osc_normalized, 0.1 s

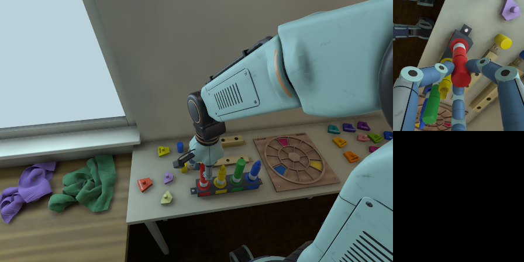R 304 5 152, 1 0 -100, 94 -33 1, 20, tips 0 -15 146, 17 10 146, -17 10 146. Base. Camera 45 173 661, 59 -32 -74, -47 -88 0

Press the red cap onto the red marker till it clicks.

[0.001, 0.000, -0.015, 0.000, 0.000, 0.000, 0.93, 0.000, 0.000, 0.000, 0.000, 0.000, 0.000, 0.000, 0.000, 0.000, 0.000, 0.000, 0.000]
